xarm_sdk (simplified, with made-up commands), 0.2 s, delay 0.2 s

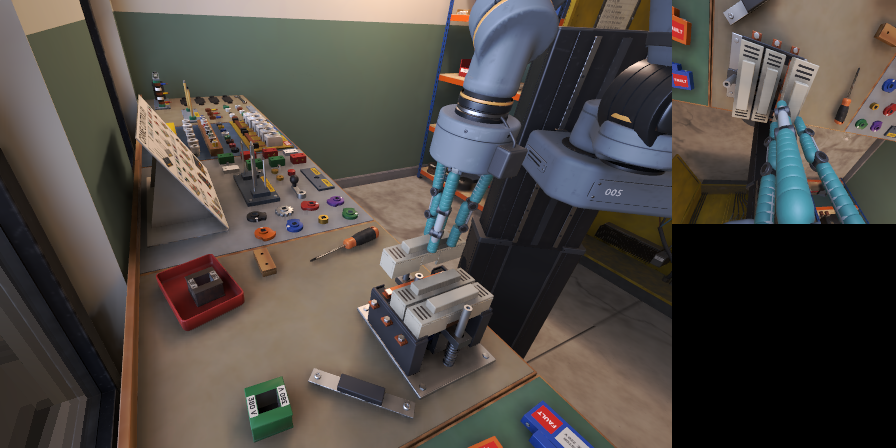R 249 -300 1046, -5 -5 -100, 9 -100 4, 30. Base. Camera 712 -408 1345, -83 -11 -54, -16 99 4
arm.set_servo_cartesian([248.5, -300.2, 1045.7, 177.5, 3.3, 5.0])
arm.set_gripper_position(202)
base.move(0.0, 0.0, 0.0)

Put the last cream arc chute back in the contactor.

arm.set_servo_cartesian([248.9, -299.8, 1023.8, 177.6, 3.2, 4.9])
arm.set_gripper_position(90)
base.move(0.1, 0.1, 0.0)
